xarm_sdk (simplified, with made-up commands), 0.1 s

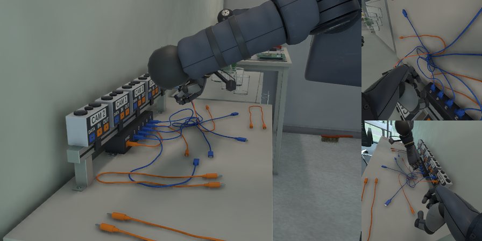R 557 -272 165, -20 7 -98, 24 97 2, 11, tips 17 29 106, 17 65 107, 7 44 74, -10 40 66, -21 39 59. L 525 59 95, 62 49 -61, -27 87 42, 12, tips 18 -28 106, 17 -66 108, 6 -43 74, -10 -40 66, -21 -39 59. Base. Camera -99 980 397, 52 -79 -31, -83 -55 1
right.set_servo_cartesian([556.5, -271.9, 164.7, 178.6, -12.2, 166.7])
right.set_gripper_position(97)
right.move_thumb(17.2, 28.6, 106.1)
right.move_index(17.5, 65.4, 107.3)
right.move_middle(6.5, 43.7, 74.0)
right.move_ring(-9.8, 39.9, 65.8)
right.move_little(-21.4, 38.7, 59.2)
left.set_servo_cartesian([525.0, 59.1, 95.4, 145.3, 41.9, 172.4])
left.set_gripper_position(105)
left.move_thumb(17.7, -28.0, 106.2)
left.move_index(17.3, -66.3, 107.8)
left.move_middle(6.1, -43.5, 74.1)
left.move_ring(-10.2, -39.9, 65.8)
left.move_little(-21.3, -39.3, 59.5)
base.move(0.0, 0.0, 0.0)

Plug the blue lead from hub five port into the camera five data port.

right.set_servo_cartesian([534.7, -261.8, 165.6, 178.2, -13.7, 150.4])
right.set_gripper_position(96)
right.move_thumb(17.2, 28.8, 106.2)
right.move_index(17.5, 65.4, 108.3)
right.move_middle(6.5, 43.7, 74.2)
right.move_ring(-9.8, 39.8, 65.7)
right.move_little(-21.3, 38.8, 58.9)
left.set_servo_cartesian([512.7, 48.2, 110.5, 149.1, 42.5, 171.1])
left.set_gripper_position(108)
left.move_thumb(17.7, -28.1, 106.2)
left.move_index(17.2, -66.1, 107.8)
left.move_middle(6.1, -43.5, 74.0)
left.move_ring(-10.2, -40.6, 65.6)
left.move_little(-20.9, -39.4, 59.6)
base.move(0.1, 0.0, 0.0)
